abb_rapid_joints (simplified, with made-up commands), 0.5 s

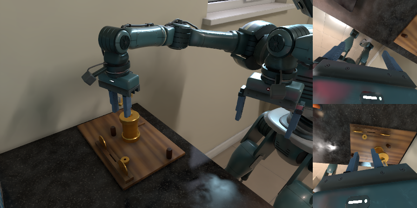R joints 100 14 -89 47 94 -100 1, 609 -141 227, 1 -1 -100, 54 -84 1, 36. L joints 120 36 -93 126 -63 88 -63, 307 98 248, 1 0 -100, 48 -88 0, 110. Torso joints 374. Base. Camera 733 402 586, -34 -78 -52, -91 40 -1
T_ROB_R: MoveAbsJ [100.3,14.1,-88.9,47.3,94.1,-99.5,1.0], v10, fine, tool0;
T_ROB_R: g_MoveTo 35.8;
T_ROB_L: MoveAbsJ [119.7,36.3,-93.5,125.6,-62.7,88.0,-63.3], v10, fine, tool0;
T_ROB_L: g_MoveTo 110.0;
Set_torso [374.3];
Set_base [0.0,0.0,0.0];

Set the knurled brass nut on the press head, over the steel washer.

T_ROB_R: MoveAbsJ [93.5,6.5,-91.8,38.1,92.8,-91.6,9.7], v200, fine, tool0;
T_ROB_L: MoveAbsJ [119.7,36.3,-93.5,125.5,-62.6,88.0,-63.3], v10, fine, tool0;
Set_base [0.1,0.2,0.0];
